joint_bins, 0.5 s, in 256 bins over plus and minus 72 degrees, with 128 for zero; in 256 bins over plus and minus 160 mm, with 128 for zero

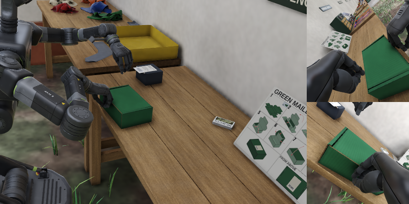R joints 74 38 -84 137 22 -86 78, 416 -52 61, 22 7 -97, 93 29 23, 0, tips 15 43 124, 22 52 126, 4 49 125, -12 55 120, -27 53 109. L joints 71 47 -52 107 88 -58 -17, 518 95 163, 20 -25 -95, -37 88 -31, 0, tips 14 -50 117, 24 -55 127, 3 -47 124, -13 -51 122, -27 -53 110. Torso joints 208. Base. Camera 297 -1419 851, 22 85 -49, 98 -20 9

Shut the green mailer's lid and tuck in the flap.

131 120 129 113 131 131 127 0 128 128 128 128 128 128 128 128 128 128 128 128 128 128 128 128 128 128 128 128 128 128 0 128 128 128 128 128 128 128 128 128 128 128 128 128 128 128 128 128 128 128
